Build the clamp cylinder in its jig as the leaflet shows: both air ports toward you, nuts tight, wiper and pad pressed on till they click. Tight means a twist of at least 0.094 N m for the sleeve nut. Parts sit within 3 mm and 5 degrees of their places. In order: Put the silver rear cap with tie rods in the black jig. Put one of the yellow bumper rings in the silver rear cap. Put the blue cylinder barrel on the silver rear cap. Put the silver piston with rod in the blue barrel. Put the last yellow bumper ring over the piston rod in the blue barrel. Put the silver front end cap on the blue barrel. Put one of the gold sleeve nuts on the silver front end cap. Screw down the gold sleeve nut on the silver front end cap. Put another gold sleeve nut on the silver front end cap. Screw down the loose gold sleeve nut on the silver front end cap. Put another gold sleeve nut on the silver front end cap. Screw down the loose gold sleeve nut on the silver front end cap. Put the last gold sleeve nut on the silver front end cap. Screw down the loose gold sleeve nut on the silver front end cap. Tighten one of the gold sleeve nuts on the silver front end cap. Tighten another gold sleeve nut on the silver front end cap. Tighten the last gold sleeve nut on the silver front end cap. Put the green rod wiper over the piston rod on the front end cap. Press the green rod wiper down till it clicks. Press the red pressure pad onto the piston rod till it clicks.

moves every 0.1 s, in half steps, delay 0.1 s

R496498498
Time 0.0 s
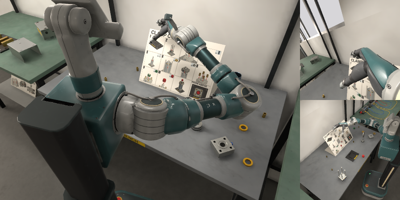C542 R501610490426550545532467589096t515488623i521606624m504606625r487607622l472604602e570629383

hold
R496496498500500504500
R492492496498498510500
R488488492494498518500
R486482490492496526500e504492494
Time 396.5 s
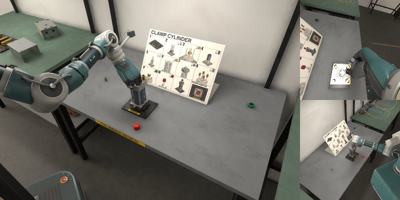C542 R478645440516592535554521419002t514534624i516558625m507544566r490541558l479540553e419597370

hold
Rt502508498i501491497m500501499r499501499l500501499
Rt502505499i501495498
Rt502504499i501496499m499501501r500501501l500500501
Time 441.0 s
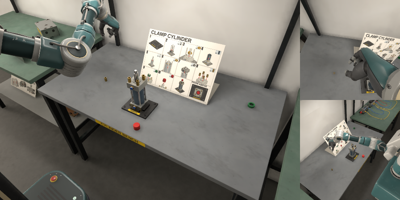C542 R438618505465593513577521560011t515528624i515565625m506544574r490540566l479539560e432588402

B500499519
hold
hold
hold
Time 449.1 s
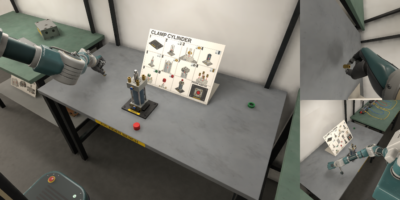C542 R423677508547586517467499594002t515534624i516557625m507545562r490542556l478542551e421600401

B456499501
B462499500
B479499500
R504506510498500500500
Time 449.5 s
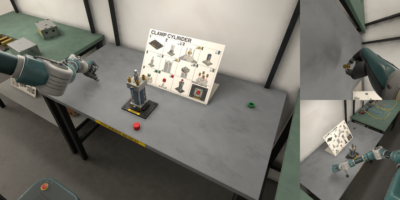C542 R414676492548586518467499594002t515534624i516557625m507545562r490542556l478542551e413600388

hold
hold
hold
hold
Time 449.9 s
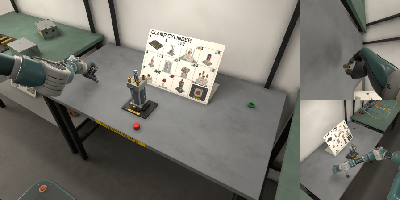C542 R415677495547586517466500594002t515534624i516557625m507545562r490542556l478542551e414600390

hold
hold
hold
hold
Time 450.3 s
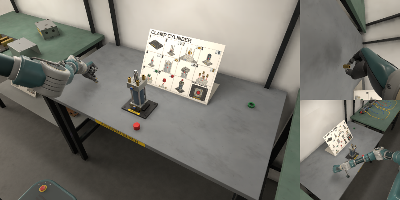C542 R415677493548586517467499594002t515534624i516557625m507545562r490542556l478542551e414600389

hold
R500488496500502500500
R508474492500506500500
R520456486500514500500
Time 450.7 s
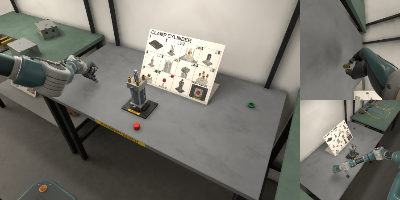C542 R415676493548586517467500594002t515534624i516557625m507545562r490542556l478542551e414599389

R534442479500522500500t502512497i501490497r500501500
R551430467502530500500
R565426459502538500500
R577430453502546500500
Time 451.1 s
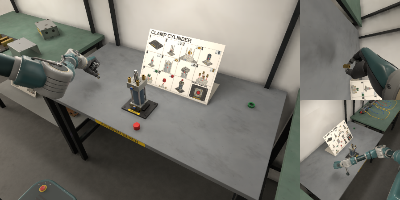C542 R424663488550586510483498599002t515534624i516558626m507545562r490543556l478542551e420596381

R583434451500550500500e524478472
R587442449500552500500e522478476
R591446449502552500500e520480480
R593450448502554498500e516482484
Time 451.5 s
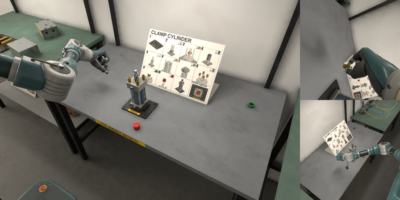C542 R439652479550587495513498599002t516535624i516558626m507545562r490543556l478542551e424593377

R595452446502554498500
R593458444500554498500
R593466444500554498500
R585472449500550498500
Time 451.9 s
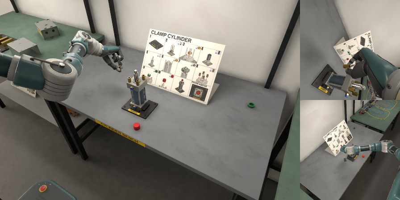C542 R458643467545587479548496587002t516535624i516558626m507545562r490543556l478542551e427590373

R573480459502542498500
R550488471502530498500
R530496480500520498500
R512498490
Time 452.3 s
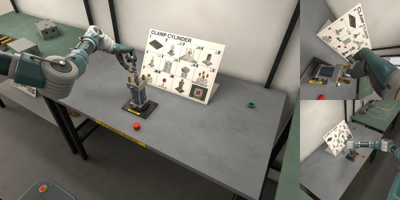C542 R474639458536587467573495568002t516535624i516558626m507545562r490543556l478542551e427588375

R502498496
hold
R496498498500500500500
hold
R496500500
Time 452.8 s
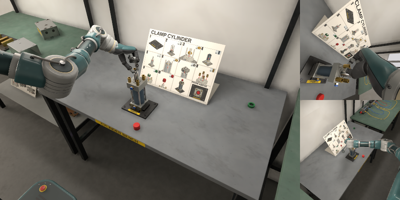C542 R475639457536587466575495566002t516535624i516558626m507545562r490543556l478542551e427588375

R498504500
R498508500
R498512498t501510497i502488496
R496512498
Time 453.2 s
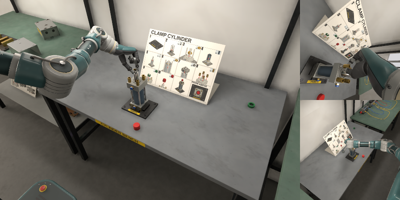C542 R475641457536587466575495566002t516535624i516558626m507545562r490543556l478542551e427589375

R496512498
R496510500
R498508500
hold
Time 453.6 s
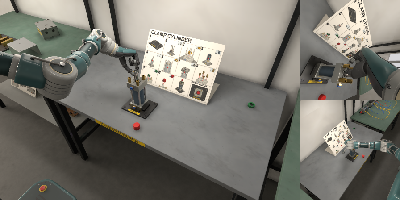C542 R475643457536587466575495566002t515535624i516558626m507545562r490543556l478542551e426589375

hold
R498500500500534502500e489500544
R500500502500568502500
R502500504500588500500
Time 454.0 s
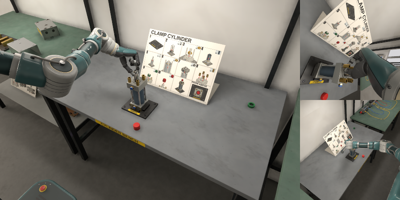C542 R475643457530587462584496555002t515535624i516558626m507545562r490543556l478542551e426590378

R502500502500582500500
R498498498500554500500
R496498498
R496498498498506498500
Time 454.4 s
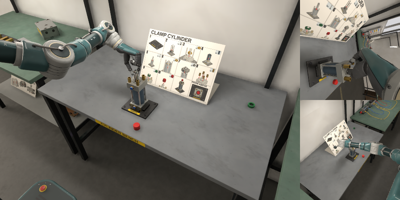C542 R475644457508588452599497511002t514534624i516557626m507545562r490543556l478542551e418588399

hold
R494498498500500500500
hold
R496500498
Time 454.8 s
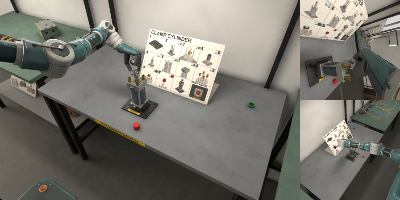C542 R475644457508587452599497511002t515534624i516557626m507545562r490543556l478542551e418588399

hold
hold
R494498500498486504500t501505498i501494498
R494498500496468508500t500499500i500499500
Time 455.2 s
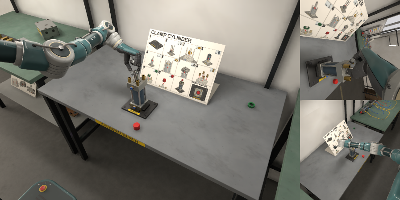C542 R475644457508587452599497511002t515534624i516557626m507545562r490543556l478542551e418588399

R494498500496442506500i500501500
R492498498498420502500t500498500i500501500e540504399
R490498494500398500500t500498500i500502500e548492371
R490498490502388500500t500498500i500502500e548476365
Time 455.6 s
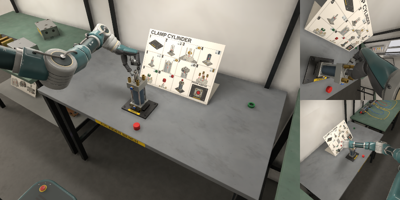C542 R475643457527586457585500553006t515532624i516560626m507545562r490543556l478542551e423590387

R490498490502388500500t500497500i499503499
R492498492502400500500t500499500
R496496496502436500500
Ri500501500m500500502r500500503l500499501
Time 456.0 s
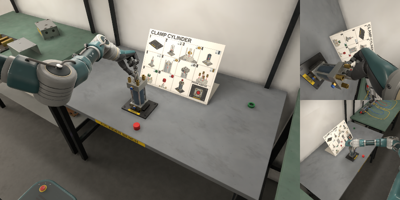C542 R475643457549586486528500596009t515530624i515563625m507545562r490543556l478542551e431584362

Ri500501500
R498498500l500499501
Rm500501503r500500502l500500501
R498498498500500500500m500499507l501498506
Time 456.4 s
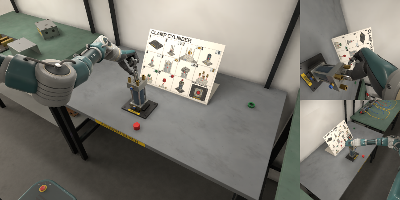C542 R475643457549586489524499597010t515530624i515564625m507545565r490543559l478541552e432582360

Rt500502500i500498500m499498510r500497507l501498508
R498498500500502500500t500504500i500495500
R496498500500506500500t500504500
R496498500500512500500t500504500i500495500
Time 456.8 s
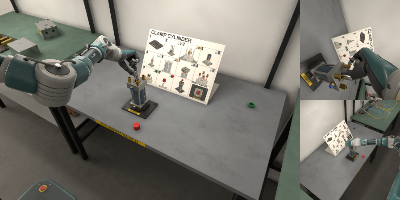C542 R475643457549586488525499597004t515533624i515561625m506543574r490540566l478539560e432582360

R496498500500520500500t500499500i501495500
R498498502500538500500t500501499i500498499
R500498504500558500500t501506498i501494498m500500499r500500499l501500499
R502498504500576500500t501510497i501490496m501500497r500500497l501500497
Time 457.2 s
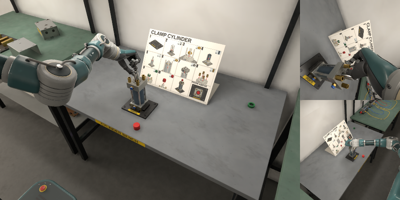C542 R475643457545587479543499590003t515534624i516559626m506543574r490540566l478539560e431584363

R502498504498586498500t501511497i502489496e470522600
R502498504498588498500m500500497r500500497l501500497
R504496502498588498500m500500497r500500497l501500497
R504498500500584500500m500500497
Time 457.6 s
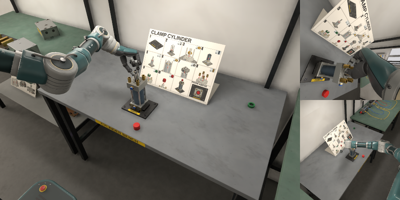C542 R475644457522587456589500545001t515534624i516558625m506544570r490540562l479539556e423590386

R504496500500576500500i501491497m500500497r500500497l500500498
R500496500498548500500
R498496498498518498500t502511497m500500497r500501497l500500498
R496498498500502498500
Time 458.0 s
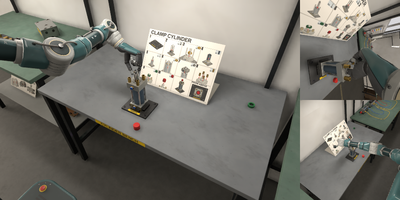C542 R475644457504587450599501511001t514534624i516558625m507544567r490540559l479539553e417587401

Rm500500497l500501498
R496498498
R496498498500492500500t501505499i501495499m500500499
R496498498500480500500t500499500i500499500m500500501l500499501
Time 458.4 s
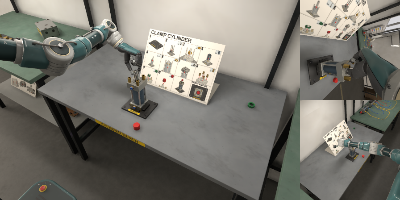C542 R475644457506587451599501512001t515534624i516558625m507544564r490541557l478540552e418587400

R494498496500456500500i500501500
R492498496500430500500t500498500i500501500e538512407
R490498494500408498500t500498500i500502500m500500501e546502379
R488498492500392500500i500502500
